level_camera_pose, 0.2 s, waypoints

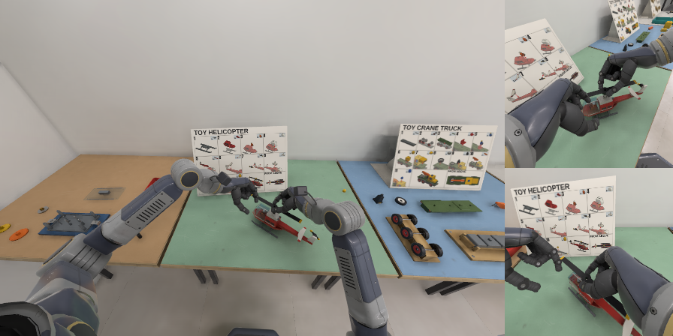R 80 475 361, -65 75 13, 18 -1 98, 8, tips 17 30 125, 16 62 125, 7 44 67, -10 42 60, -22 41 54. L -4 455 351, 44 86 -26, -56 3 -83, 23, tips 16 -20 124, 15 -74 125, 7 -43 74, -10 -40 66, -21 -39 59. Base. Camera 601, 0 64 77, 100 0 0
R520619340435575513518499598008t500500500i500500500m500500500r500500500l500500500 L499614338544586474444503417023t500500500i500500500m500500500r500500500l500500500 B500500500

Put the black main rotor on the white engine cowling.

R520619340435575513517498598000t500506499i501495499r500500499l501500499 Ll501500499
